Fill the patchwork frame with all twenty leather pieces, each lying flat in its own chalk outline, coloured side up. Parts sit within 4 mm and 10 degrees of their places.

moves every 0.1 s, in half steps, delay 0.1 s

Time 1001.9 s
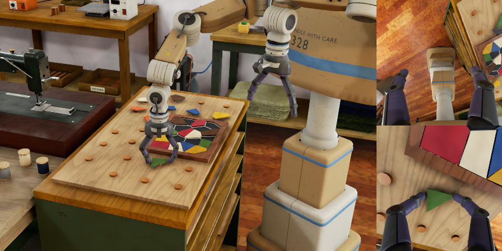C527 R482706593500600500600500506056t500464646i500537646e504606634 L563637556500600500429500571126t500575646i500426647e610560532

Rt500505500i500495500
Rt500505500i500495500
Rt500501500i500499500
Rt500501500i500498500
Ri500497500
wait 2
R503496503
R503492503
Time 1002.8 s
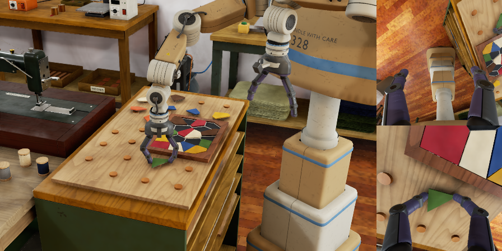C527 R482706593500600500600500506050t500469646i500536647e504606634 L563637556500600500429500571126t500575646i500426647e610560532

R504488501
R504484501
R504484501t500502499
R507482504500502500500
R512476522500516500500i500498500e485482525
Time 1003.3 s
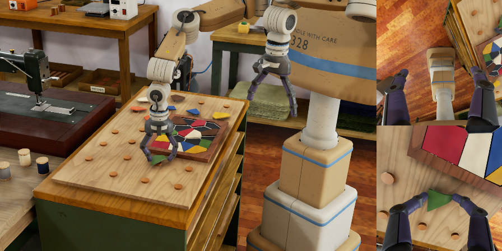C527 R482704593500600500600500506048t500469646i500534647e503604635 L563637556500600500429500571126t500575646i500426647e610560532

R520470546500534500500e473478555
R531470578500558500500e468482590
R542472602500578500500t500501500
R549482617499588499500
R552492626499594499500
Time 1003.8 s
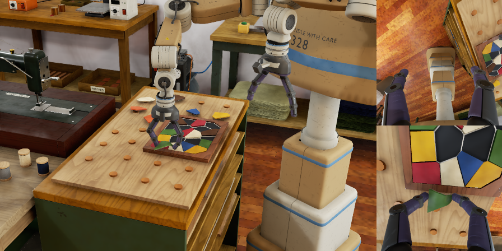C527 R487698608499600500595501467046t500470646i500533647e496600654 L563637556500600500429500571126t500575646i500426647e610560532

R551498624501596499500
R552498626501598499500i500498500
R551498624499596499500
R551498624499596499500t500501500
R545502613500586497500
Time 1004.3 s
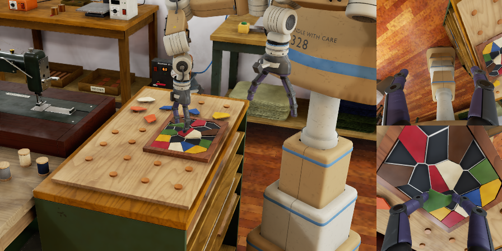C527 R500697642499600499535500406045t500471646i500532647e498601688 L563637556500600500429500571126t500575646i500426647e610560532

R538506594501572499500
R528508564501550499500t500501500
R517508535500530500500
R509504517500514500500
Rt500501500
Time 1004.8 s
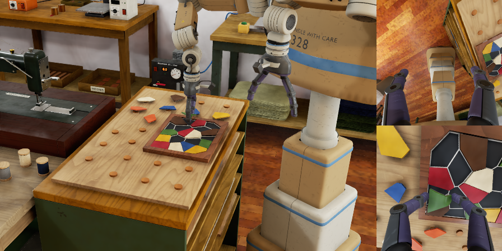C527 R508699663499600500478500402044t500471646i500532647e507597707 L563637556500600500429500571126t500575646i500426647e610560532

Ri500498500
hold
Rt500501500
hold
Rt500502500
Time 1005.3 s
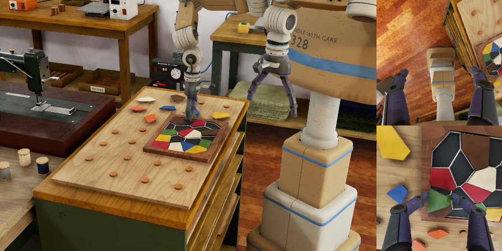C527 R508699664499600500477500403042t500472646i500531647e508597708 L563637556500600500429500571126t500575646i500426647e610560532

hold
R503498500
R501502499i500498500
R501508499t500501500
R501508499
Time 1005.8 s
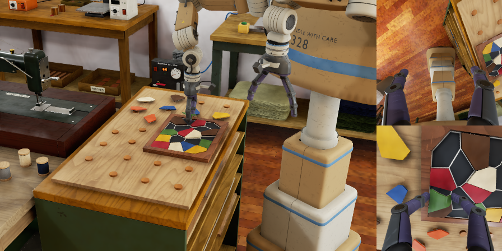C527 R508700664500600500477500403041t500473646i500530647e507597707 L563637556500600500429500571126t500575646i500426647e610560532

R501506499
Rt500501500
hold
hold
Rt500499500i500500499
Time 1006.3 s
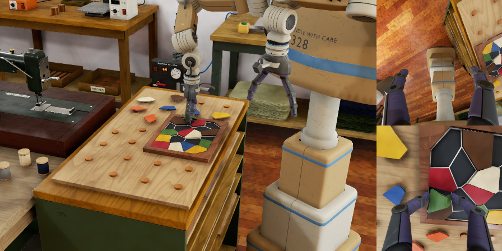C527 R508702664500600500477500403039t500474646i500530647e507598707 L563637556500600500429500571126t500575646i500426647e610560532

Rt500494500i500504500
Rt500488500i500508500
Rt500488500i500509500
Rt500491500i500507500
Rt500496500i500504500
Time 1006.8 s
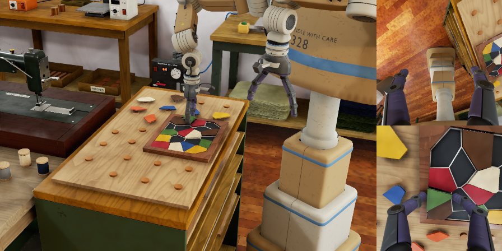C527 R508702664499600500477500403058t500462646i500537647e507598707 L563637556500600500429500571126t500575646i500426647e610560532

hold
hold
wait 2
R503494500
R503492500
R502486510500496500500
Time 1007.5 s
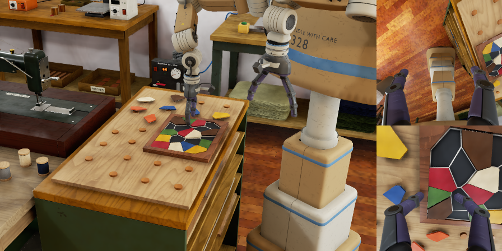C527 R508701664499600500477500403063t500460646i500539647e507598707 L563637556500600500429500571126t500575646i500426647e610560532

R497476527500488500500
R489472550500480500500
R481478576500470500500
R478488594500464500500
R475494606500460500500e554474553 Le497502503
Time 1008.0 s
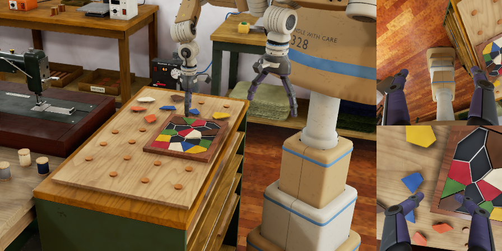C527 R504697679500600500498500400063t500460646i500539647e516590719 L563637556500600500429500571126t500575646i500426647e610560532

R474496604500458500500e550482544
R475496603500456500500
R474500607501456501500
R474504607501456501500
R475506600501458501500
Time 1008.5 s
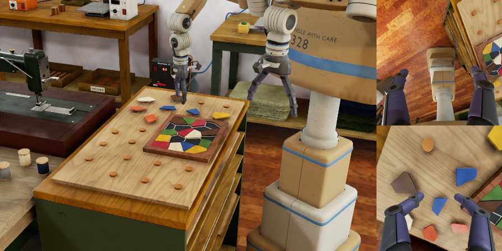C527 R497697704500600499533499405063t500460646i500539647e526586726 L563637556500600500429500571126t500575646i500426647e610560532

R479508587501464501500
R484508570501472501500
R492508544501482501500
R498504520501490501500
R502500507
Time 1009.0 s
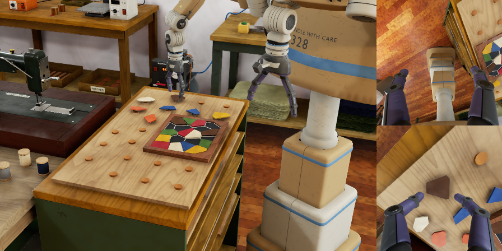C527 R492700723500600500556500417063t500460646i500539647e526585726 L563637556500600500429500571126t500575646i500426647e610560532

hold
hold
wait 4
R503498497
hold
hold
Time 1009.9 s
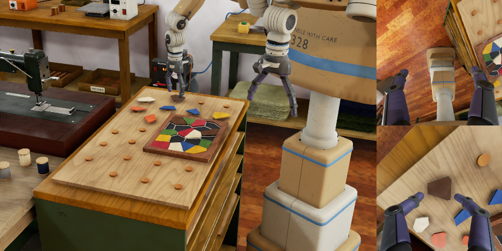C527 R491700723500600500556500417063t500460646i500539647e526585726 L563637556500600500429500571126t500575646i500426647e610560532

hold
R506510500
R506522500
R503524500
R503518500
hold
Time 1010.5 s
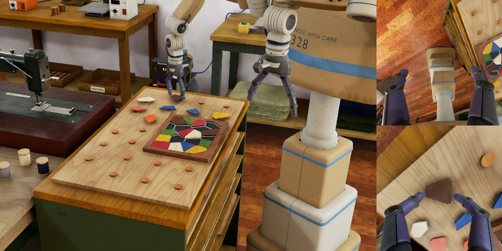C527 R492705723500600500556500417063t500460646i500539647e523588724 L563637556500600500429500571126t500575646i500426647e610560532

hold
R503498500
hold
Rt500505500i500495500
hold
Rt500505500
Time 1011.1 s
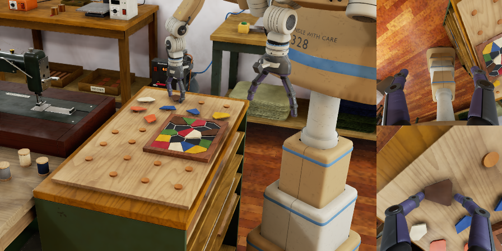C527 R492706723500600500556500417059t500463646i500539647e523588724 L563637556500600500429500571126t500575646i500426647e610560532

Rt500505500i500495500
Rt500505500i500495500
hold
Rt500500499i500498500
hold
hold
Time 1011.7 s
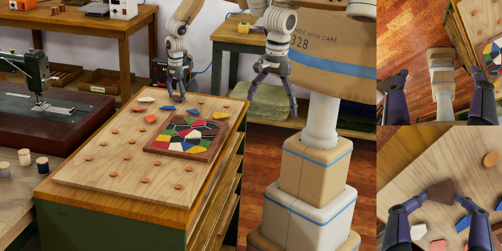C527 R492706723500600500556500417054t500467646i500538647e523588724 L563637556500600500429500571126t500575646i500426647e610560532

Rt500501500
hold
hold
R501494501
R503492500
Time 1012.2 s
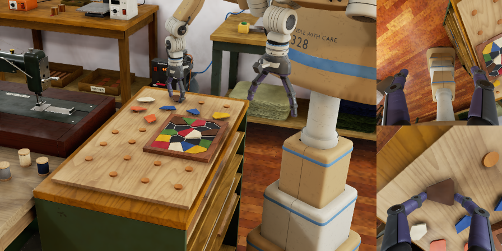C527 R492706723500600500556500417055t500467646i500538647e523588724 L563637556500600500429500571126t500575646i500426647e610560532

R504488501
R503486500
R504484498
R504482496
R506476479500498500500
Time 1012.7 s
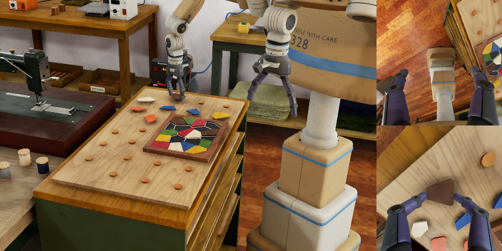C527 R492703723500600500556500417055t500467646i500538647e524587725 L563637556500600500429500571126t500575646i500426647e610560532

R510470454500492500500e512496508
R514470423500486500500
R519474397499480499500
R522482380499478499500
R521492372500476500500
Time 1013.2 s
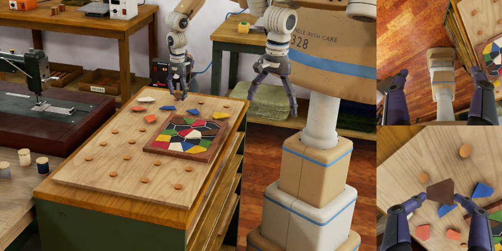C527 R495697704500600500566500424055t500467646i500538647e524586725 L563637556500600500429500571126t500575646i500426647e610560532

R521498372500476500500
R523498373500476500500
R524496375500476500500
R523496371499476499500
R521498372499476499500
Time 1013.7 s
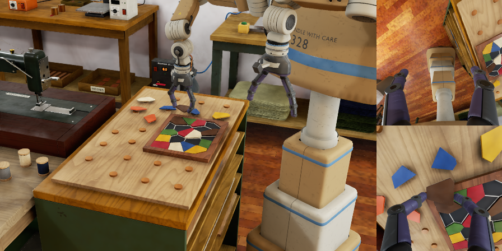C527 R500697670500600500581501441055t500467646i500538647e509595710 L563637556500600500429500571126t500575646i500426647e610560532

R523498373500476500500
R523496373499476501500e450532387
R524496375499476501500e458524378
R522500386500478500500
R518504405500482500500
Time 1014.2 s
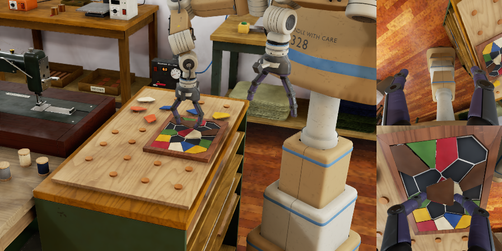C527 R505697640499600500591500458055t500467646i500538647e498602686 L563637556500600500429500571126t500575646i500426647e610560532

R513508436500488500500
R509508462500492500500
R507504484
hold
hold
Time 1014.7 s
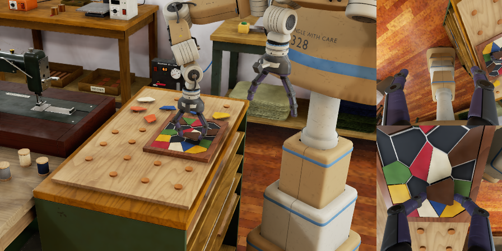C527 R507699624500600501595500468055t500467646i500538647e496606670 L563637556500600500429500571126t500575646i500426647e610560532

R503496500
hold
hold
R506504500
R507510501499498501500
R506510500
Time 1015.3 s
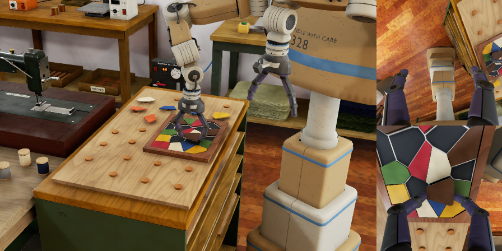C527 R508700624500600500595500468055t500467646i500538647e496607670 L563637556500600500429500571126t500575646i500426647e610560532

R503506500
R503502500
hold
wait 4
R503496503
hold
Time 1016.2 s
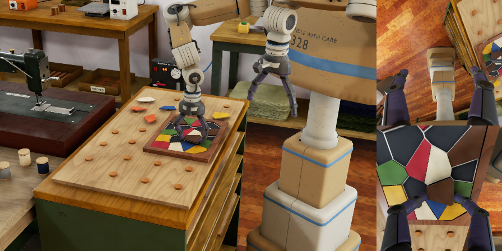C527 R508702624499600500595501469055t500467646i500538647e496608670 L563637556500600500429500571126t500575646i500426647e610560532

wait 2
Ri500499500
Rt500499500i500499500
Rt500498500i500502500
Rt500497500i500503500
hold
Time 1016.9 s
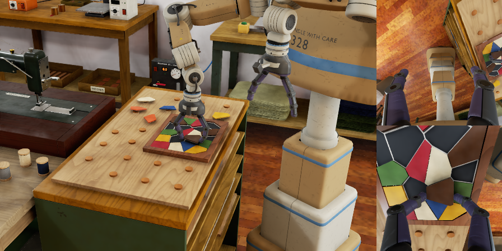C527 R508701624499600500595501469056t500465646i500538647e496608670 L563637556500600500429500571126t500575646i500426647e610560532

Rt500497500i500499500
R503496500t500497500i500499500
R503492500
R502484510500492500500
R495474528500480500500
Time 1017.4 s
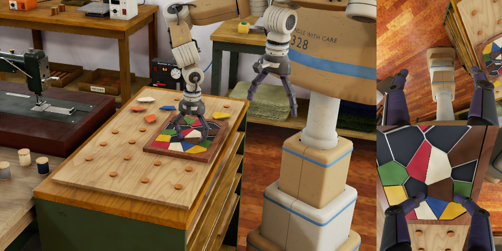C527 R508701624499600500595500469061t500461646i500539647e496607670 L563637556500600500429500571126t500575646i500426647e610560532

R486474553500462500500
R479480579500444500500
R475490597501430499500
R471494607501422499500
R470496611501418501500
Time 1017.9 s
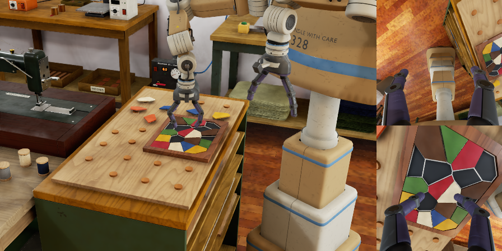C527 R502697643500600500599500516061t500461646i500539647e498602687 L563637556500600500429500571126t500575646i500426647e610560532

R471496610501420501500
R471496610500418500500
R470498611500418500500
R470500609500420500500
R468504613500416500500
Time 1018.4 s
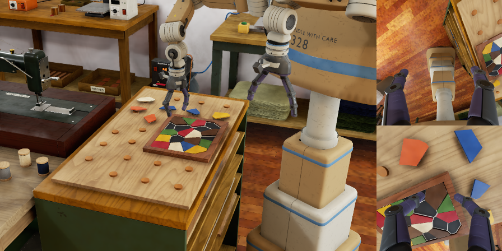C527 R493697673501600500562500578061t500461646i500539647e509595710 L563637556500600500429500571126t500575646i500426647e610560532

R472506603500422500500
R476508593500430503500
R483508571500446503500
R489508544501466501500
R495504523501482501500
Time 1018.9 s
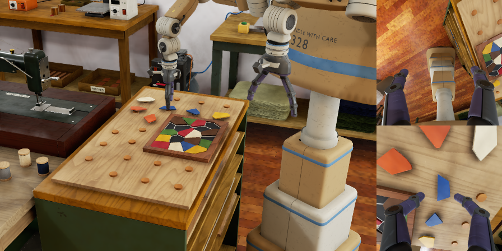C527 R486699696500600500508500600061t500461646i500539647e517590719 L563637556500600500429500571126t500575646i500426647e610560532

R500500508500492500500
hold
hold
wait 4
R503498497
hold
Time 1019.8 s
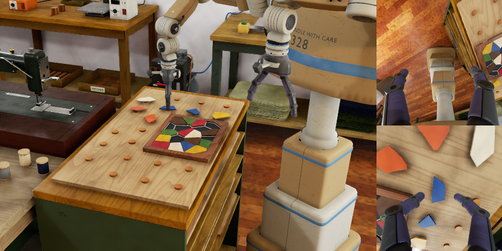C527 R486700698501600500502500600061t500461646i500539647e517590719 L563637556500600500429500571126t500575646i500426647e610560532

hold
hold
R503510500t500512500i500488500
R501522501500502500500
R501524501t500504500i500496500
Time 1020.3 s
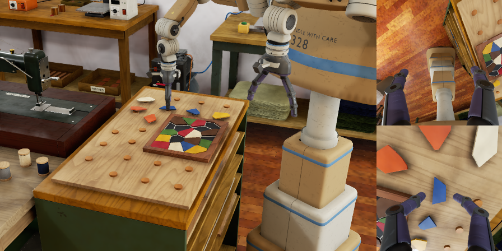C527 R485702698501600500502500600051t500467646i500534647e517591719 L563637556500600500429500571126t500575646i500426647e610560532

R503518500t500503500i500494499
Rt500502500i500497500
Rt500504500i500494499
Rt500503499i500495499
R503498500t500503499i500495499
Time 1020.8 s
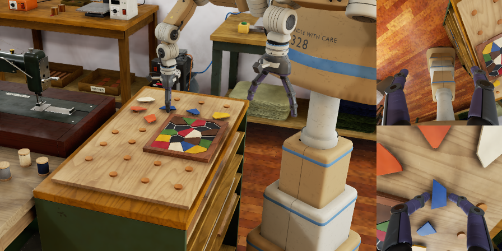C527 R485706698501600500503500600037t500473646i500526646e515592717 L563637556500600500429500571126t500575646i500426647e610560532

Rt500504500i500496500
Rt500503501i500497501
Rt500503501i500497501
Rt500504500i500496500
Rt500501500i500498500
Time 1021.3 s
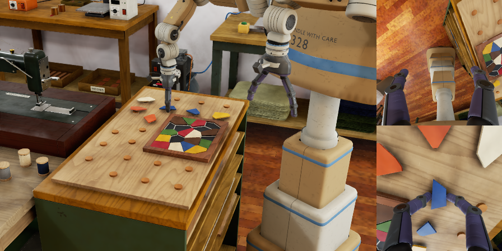C527 R485706698501600500503500600029t500477646i500522647e515592717 L563637556500600500429500571126t500575646i500426647e610560532

hold
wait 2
R504486498
R503476497500504500500
R504470487500516500500
R505466472500532503500
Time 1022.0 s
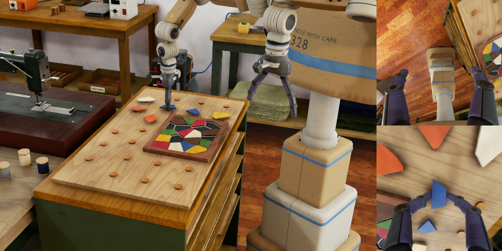C527 R485703697501600500506500600028t500477646i500522647e516591718 L563637556500600500429500571126t500575646i500426647e610560532

R507466452501554501500
R508470436500572500500
R507480425499584499500
R507490425500590500500
R509496420500592500500
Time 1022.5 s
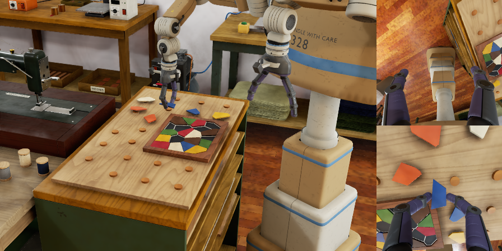C527 R487697684500600500554500584028t500477646i500522647e514592716 L563637556500600500429500571126t500575646i500426647e610560532

R509498420500592500500
R509496418500594500500e462514450
R509496423500592500500
R506500432500582500500
R509506443500570500500
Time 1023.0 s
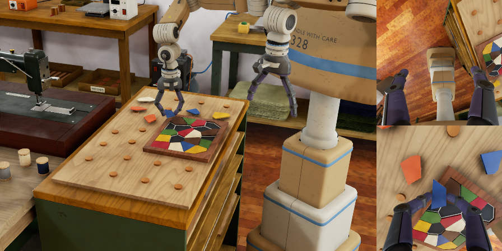C527 R488696663500600500599500516028t500477646i500522647e505596704 L563637556500600500429500571126t500575646i500426647e610560532

R507508457499550501500
R506508476499530501500
R504504490500514500500
hold
hold
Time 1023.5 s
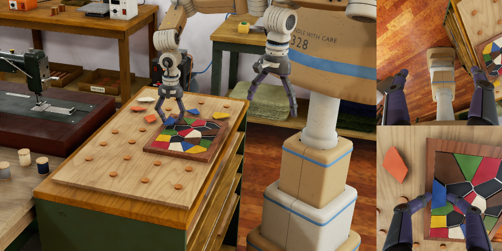C527 R489699654500600500597500475028t500477646i500522647e501599696 L563637556500600500429500571126t500575646i500426647e610560532

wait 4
R503496503
hold
hold
R503496500
hold
hold
R504502498
R506508500
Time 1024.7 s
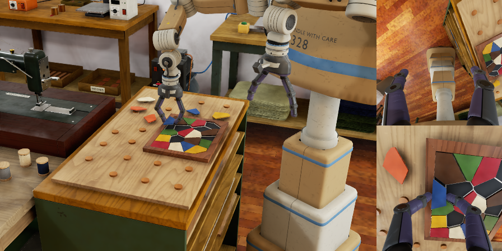C527 R489699654500600500597500476028t500477646i500522647e502599697 L563637556500600500429500571126t500575646i500426647e610560532

R506510500
R503508500
hold
hold
hold
